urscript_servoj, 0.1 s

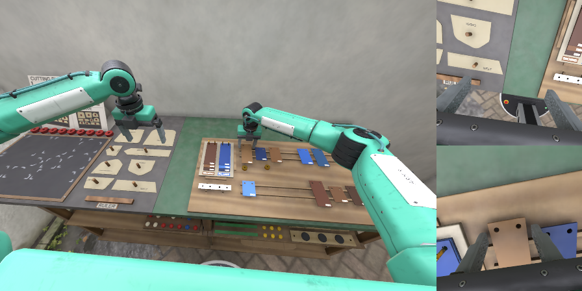R joints 77 18 -92 65 -99 80 48, 712 -100 852, 0 -1 -100, 0 -100 1, 64. L joints 91 59 -81 116 95 -99 58, 509 286 1073, 0 0 -100, 0 -100 0, 110. Torso joints 658. Base. Camera 136 7 1450, 69 5 -72, 7 -100 0
servoj([1.3505, 0.3150, -1.6042, 1.1304, -1.7291, 1.3910, 0.8332]) # right
rq_move(106) # right
servoj([1.5921, 1.0327, -1.4133, 2.0331, 1.6576, -1.7219, 1.0078]) # left
rq_move(0) # left
set_torso([0.658])
set_base([0.000, 0.000, 0.0000])

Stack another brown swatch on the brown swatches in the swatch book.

servoj([1.3496, 0.3117, -1.6053, 1.1259, -1.7288, 1.3907, 0.8235]) # right
rq_move(157) # right
set_base([0.000, 0.000, 0.0002])
